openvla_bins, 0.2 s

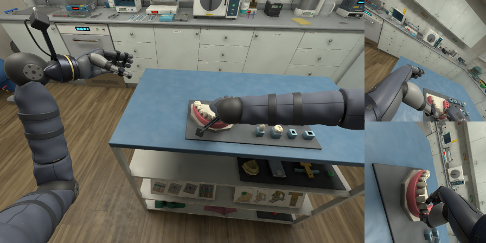R 161 -11 646, 45 41 79, -41 -69 59, 7, tips 15 32 124, 15 63 125, 7 45 63, -10 43 56, -22 42 51. L -159 -164 484, 92 12 36, 20 67 -72, 96, tips 15 12 123, 21 -106 124, 4 -106 125, -13 -107 122, -28 -104 102. Camera 524, 0 -69 -72

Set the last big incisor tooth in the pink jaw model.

128 128 128 128 128 128 35 128 125 128 128 129 128 128 128 130 128 126 131 128 127 130 128 128 128 128 128 128 255 128 128 128 128 128 128 128 128 128 128 128 128 128 128 128
